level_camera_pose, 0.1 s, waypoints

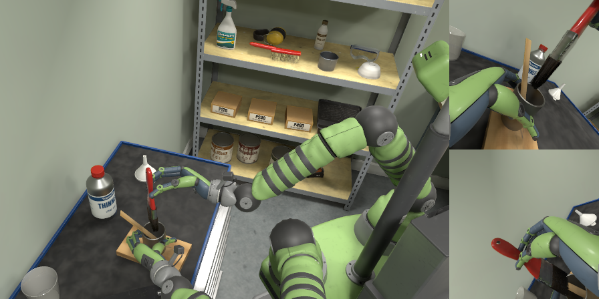R -122 748 699, -90 2 -44, -44 -3 90, 18, tips 14 25 147, 23 59 144, 6 58 144. L -117 959 705, 11 47 88, 98 8 -16, 77, tips 15 8 144, 23 -82 144, 7 -85 145. Camera 1025, 6 65 76, 100 -9 0
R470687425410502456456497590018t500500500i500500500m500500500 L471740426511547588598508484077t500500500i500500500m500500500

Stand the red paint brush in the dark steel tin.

R470687425411502455455497589004t505536496i497479491m500489494 L471740426512547587598508482062t500495501i499505499m500503500
